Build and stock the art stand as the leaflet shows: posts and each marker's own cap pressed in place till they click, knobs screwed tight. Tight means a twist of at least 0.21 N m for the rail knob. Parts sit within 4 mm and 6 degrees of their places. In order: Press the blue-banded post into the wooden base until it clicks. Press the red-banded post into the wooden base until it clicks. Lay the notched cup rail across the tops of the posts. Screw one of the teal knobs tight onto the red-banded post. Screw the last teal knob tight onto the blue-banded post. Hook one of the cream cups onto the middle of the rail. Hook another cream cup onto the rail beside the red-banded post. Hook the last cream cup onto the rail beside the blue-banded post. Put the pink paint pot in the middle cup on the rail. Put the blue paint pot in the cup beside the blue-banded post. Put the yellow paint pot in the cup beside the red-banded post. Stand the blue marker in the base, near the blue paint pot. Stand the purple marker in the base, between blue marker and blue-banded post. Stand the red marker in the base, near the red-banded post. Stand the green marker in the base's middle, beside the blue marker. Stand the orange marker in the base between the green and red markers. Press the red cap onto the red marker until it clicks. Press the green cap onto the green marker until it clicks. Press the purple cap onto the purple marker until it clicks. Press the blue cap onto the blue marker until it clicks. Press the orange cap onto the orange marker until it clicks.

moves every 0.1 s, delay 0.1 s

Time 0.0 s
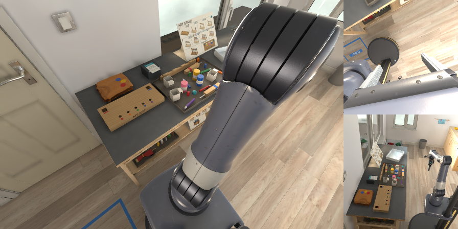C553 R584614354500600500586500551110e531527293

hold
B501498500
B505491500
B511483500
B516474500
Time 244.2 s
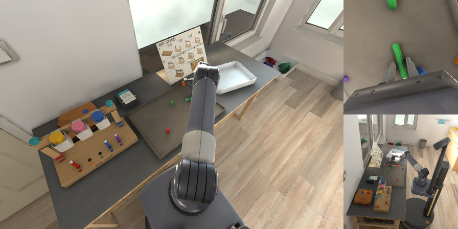C554 R534695429478597486448500586027e533596364

hold
hold
hold
hold
R500489499
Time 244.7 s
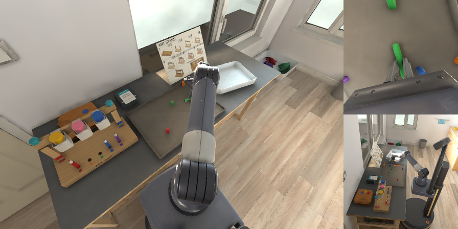C554 R534695429478597486449501586016e533596364

R499477497
R494468491499500499500
R488466483498499498500
R479467471496498495500
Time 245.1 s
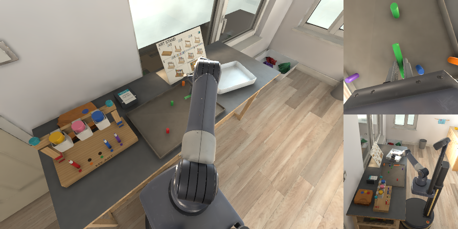C554 R532685427479597486449502586016e532589363

R472471460493497491500
R466476453491495485500
R464479448491493479500
R465484448493491475500
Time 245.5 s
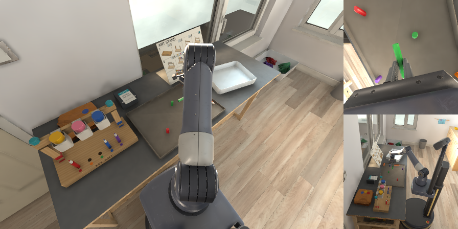C554 R519674410497597475446519582016e521570355

R465486449495489473500
R464488450500488472500
R464489452504487472500
R464491454508485474500
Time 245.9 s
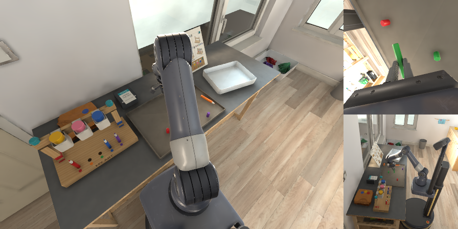C554 R504668388539589476446544572016e500558345

R463492457512483477500
R462493458515482480500
R463494461516482484500
R463496464517481487500
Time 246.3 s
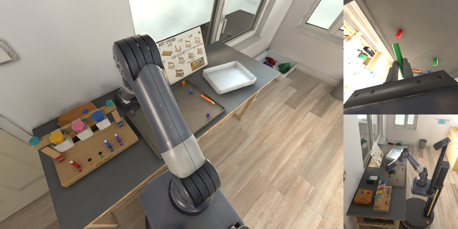C554 R488665370569572505444549567016e479552331

R462496466518479490500
R460497466519478493500
R458497466520477496500
R456498466520475500500
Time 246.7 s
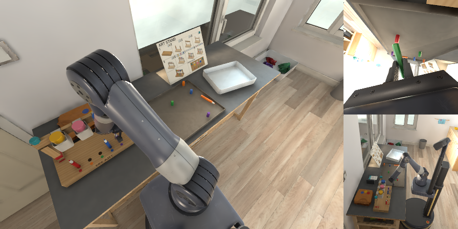C553 R470663355570555546430540559016e462553313

R453499465519472502500
R451500466518471505500
R447502465517469508500
R443503465514468510500
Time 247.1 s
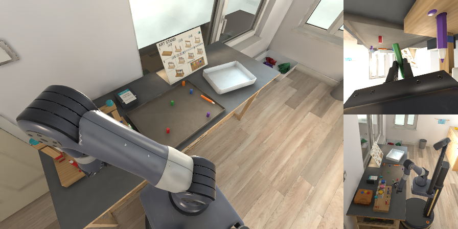C553 R449663341539539583408522533016e449557291

R442505465510469511500
R442508469507475510500
R443510475504481509500
R451511486502487506500
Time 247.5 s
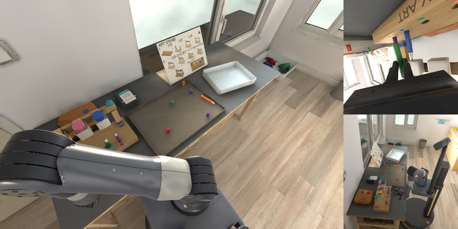C553 R424666326497528596400505495016e442565272

R461511497501492504500
R473509506
R485506509
R494503507
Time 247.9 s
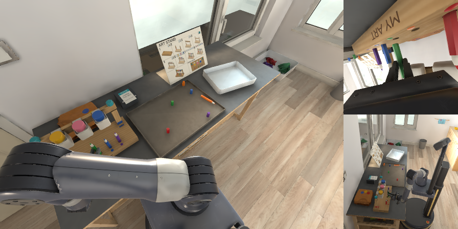C553 R408670325486526595401501485016e438572270

hold
hold
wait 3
R502500501
hold
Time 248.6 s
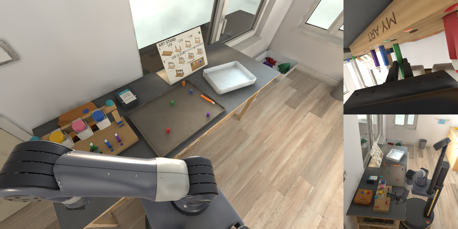C553 R407671326486527595401501485016e437573271

R502500501
hold
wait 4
R500500500
R500502501
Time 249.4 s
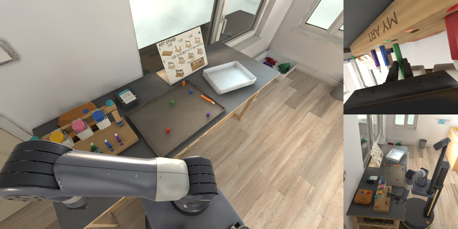C553 R408671326486527595401501485016e437573272

R500504501
R500505500
R501505500
R501505500
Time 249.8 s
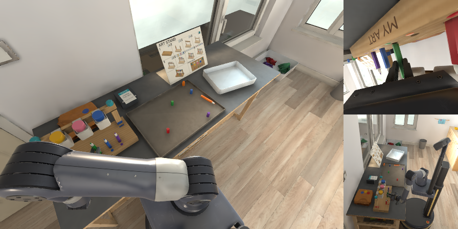C553 R407673327486527595401501485016e436575272

R501505500
R501505500
R501505500
R501505500
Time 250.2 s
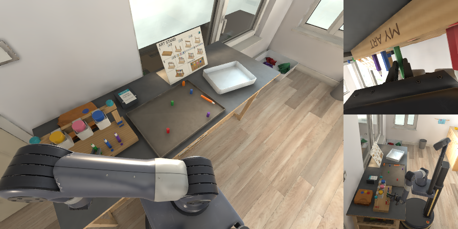C553 R407676327486527595401501485016e435577272

R501505500
R501505500
R501505501
R501505501
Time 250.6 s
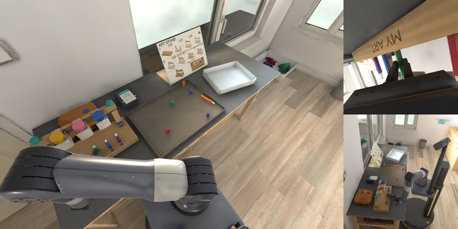C553 R407678326486526595401501485016e434579271

R501505500
R501505500
R501505500
R501505500
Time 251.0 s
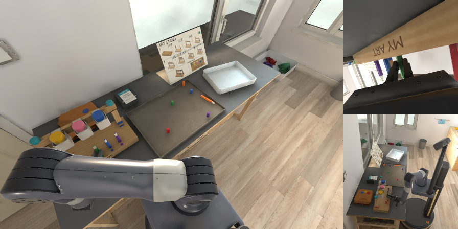C553 R407680327486526595401501485016e433581271

R501499500
hold
hold
hold
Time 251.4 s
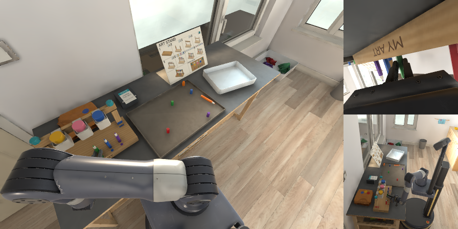C553 R408680327486527595401501485016e433581271

hold
hold
R501500500500500500510
hold
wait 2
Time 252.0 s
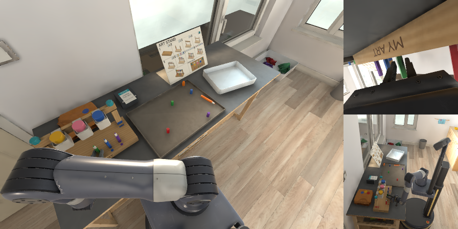C553 R408680327486527595401501485026e433581271

R501498498
R503496489
R507494482500500500510
R514491481500501501500
R524490487499504502500
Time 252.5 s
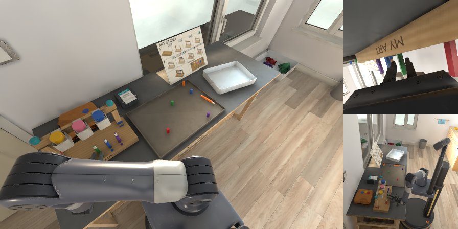C553 R409679322486527595401501485027e434580268

R538490499497509504500
R549491511496515507500
R557493521495524511500
R559495526494531515500
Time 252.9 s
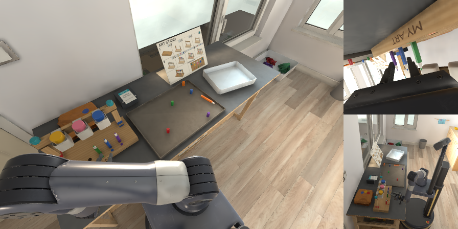C553 R424675321496529595400494498036e437573266

R554496526494535517500
R548498523496536518500
R544499522497537519500
R542499521499537519500
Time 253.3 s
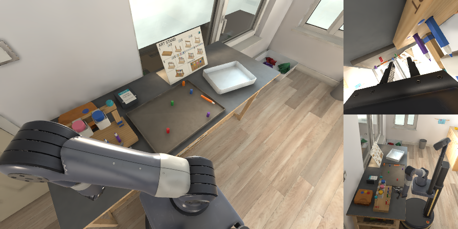C553 R447673331533540585415473545036e441566280

R540499520500538519500
R539499520501538518500
R537500519502537517500
R537500519504538517500
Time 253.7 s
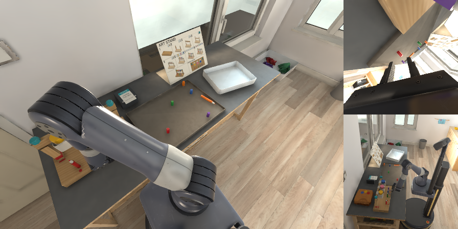C553 R464673340561554558463455581036e449559299

R536500520505538516500
R535500520505538516500
R534501520506539515500
R533501521507539514500
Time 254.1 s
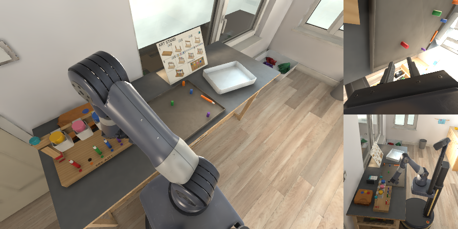C553 R479674348569568523525447581036e463554317

R533501522508540514500
R531500522508540513500
R530500522508540512500
R530501524508541511500
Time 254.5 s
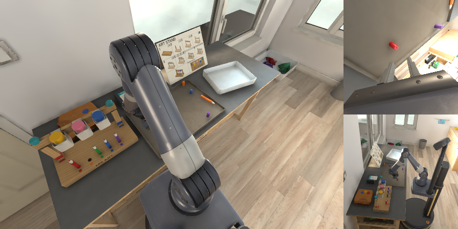C553 R493674358558581492575450544036e480551330

R530501524508541511500
R529501525508541510500
R528501526508541509500
R528501527508542509500
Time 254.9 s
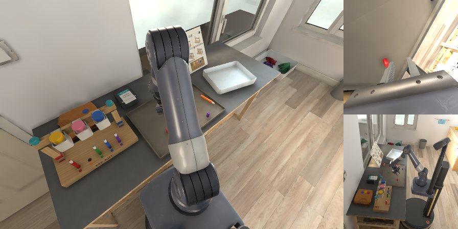C554 R505675368533591473592463485036e499551338

R529501528508542509500
R529501529508542509500
R529501530508542509500
R528501530507542510500
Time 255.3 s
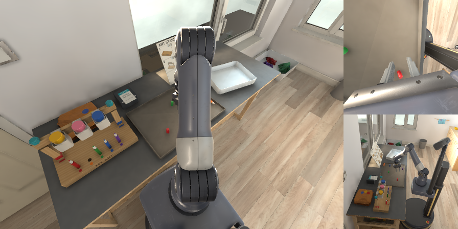C554 R518675381502596473567479429036e516553343

R529501531507542510500
R530501533507542510500
R530502534507543510500
R532502535506542510500
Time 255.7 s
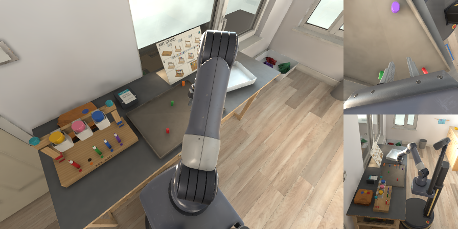C554 R530676394475596491512494401036e532556344

R537503539506540511500
R541504543507538511500
R542507542506531509500
R539509538505523506500
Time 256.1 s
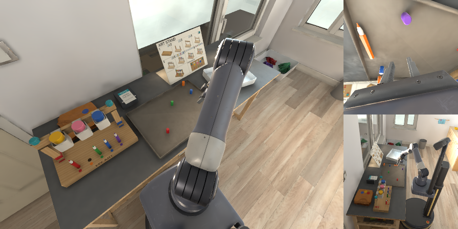C554 R546678411463591519453499412036e545563346

R532511531504514504500
R522511522503507502500
R513512513
R506510506
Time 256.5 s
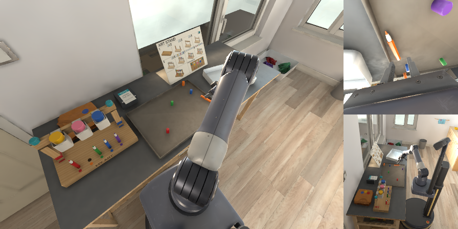C554 R560682425463587533433499426036e553575349

R502505502
hold
R499499500
hold
hold
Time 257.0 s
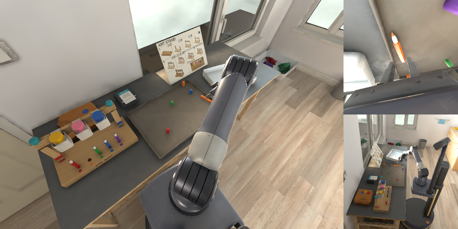C554 R562685427463587533433500426036e554578351

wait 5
R499499498
R498499498
hold
hold
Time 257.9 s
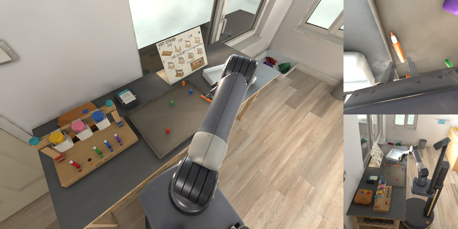C554 R562685427463587533433500426036e554578351

R500499499500501500486
hold
R499499499500500500500
hold
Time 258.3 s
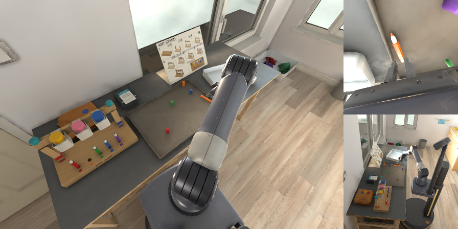C554 R562685427463587533432500426022e554578351

hold
R500505498
R500512497
R500516498
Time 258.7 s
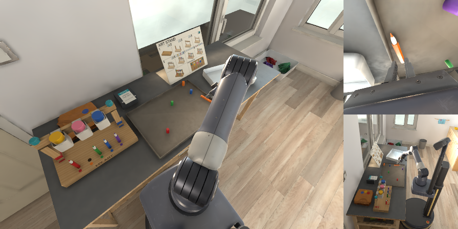C554 R562687426463587533433500426022e554578351

R500515499
R500512499
R500510499
R500506499
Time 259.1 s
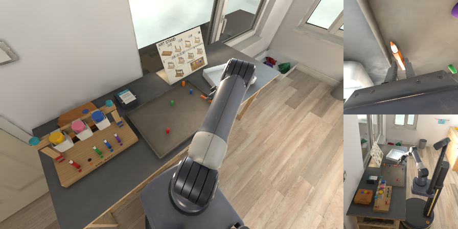C554 R562693426463587533433500426022e555582352

hold
hold
R499499499500500500486
hold
hold
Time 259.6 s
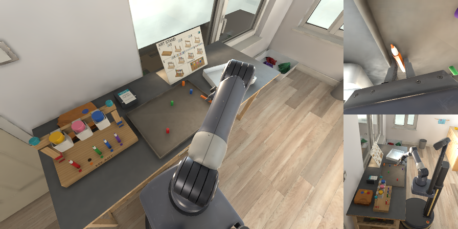C554 R562694426463587533433500426019e555584353

hold
hold
hold
R500490499
R499481498
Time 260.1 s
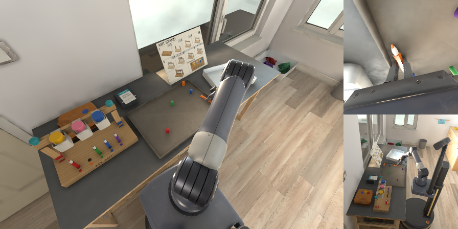C554 R562694426463587533433499426016e555583353

R494478493
R486479487500498499500
R476480478500496498500
R468483471500494496500
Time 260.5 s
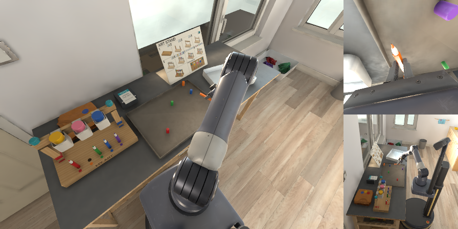C554 R558685422463587533434501425016e553575350

R462485464501490493500
R459487461502485490500
R458488459503480487500
R456489458504475484500
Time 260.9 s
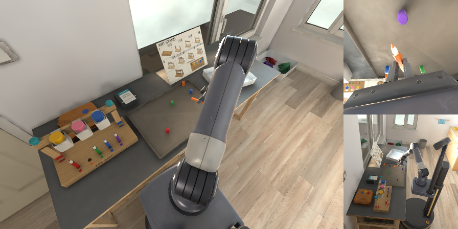C554 R541679407469591529449510414016e543559343

R455491458506472482500
R455492458507470481500
R455492458507468481500
R454492460508467482500
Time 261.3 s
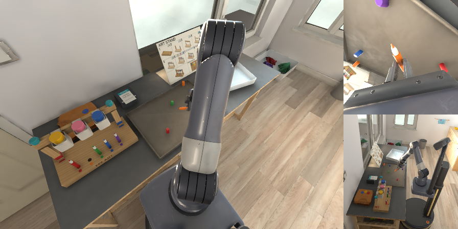C554 R522675389483595527495527404016e527546334

R453493460510467483500
R456494462510468484500
R470496475507478490500
R484497488504488495500
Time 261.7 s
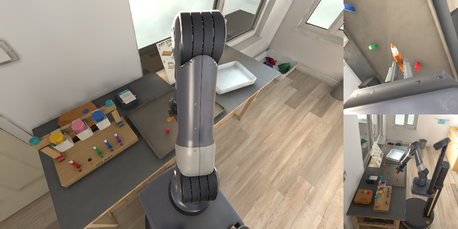C553 R503672373492593535546534418016e512538325

R492498494502494498500
R492498495502495499500
R492498495502495499500
R494499494502495498500
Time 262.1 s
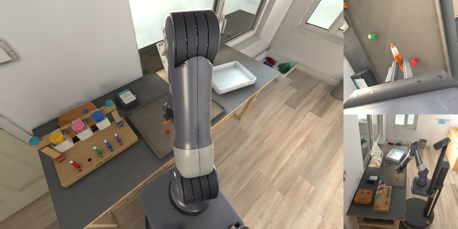C553 R499671370492592538556535425016e508537322

R494499494502495498500
R493499494502494498500
R492499494502494499500
R492499494502494499500
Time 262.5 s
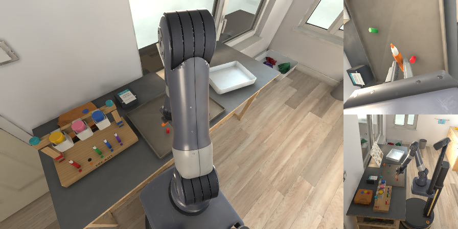C553 R496671368492592540563535431016e506536321

R492499494503494499500
R493498494503495499500
R490498492503493498500
R474497481507481495500
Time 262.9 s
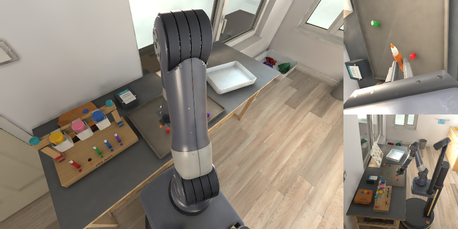C553 R492671365491590542569537438016e504536319

R457495469512469493500
R447494463515463493500
R446495462515462494500
R445496463516462495500
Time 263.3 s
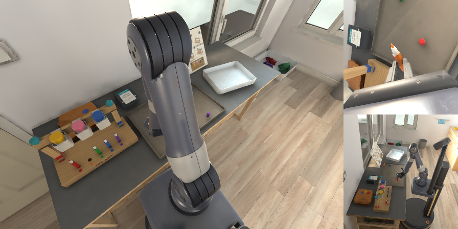C553 R474669352478583551592535482016e494536314

R444495463517462496500
R444496463517463497500
R444497463517463498500
R442497463519463499500
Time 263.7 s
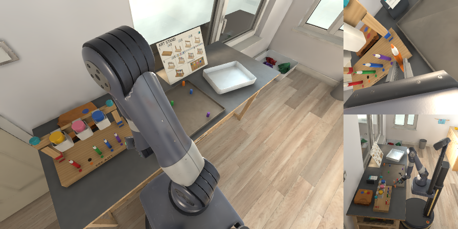C553 R450667336454572552587526541016e477539308

R441497464519465500500
R441499466517469502500
R441500468515472504500
R442502473512478504500
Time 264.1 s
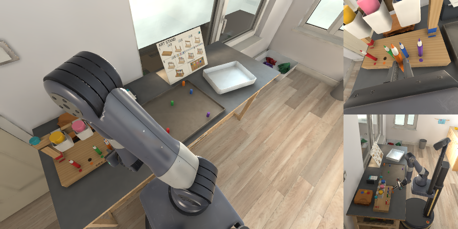C553 R424667321431559541556509582016e462546300

R445504480509484504500
R453506491506490503500
R464507500503495502500
R476507506501498501500
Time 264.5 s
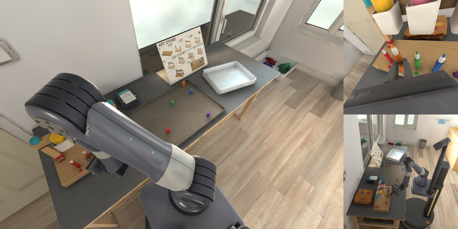C553 R402669315420551532538500593016e453553295

R486505508
R494502506
hold
hold
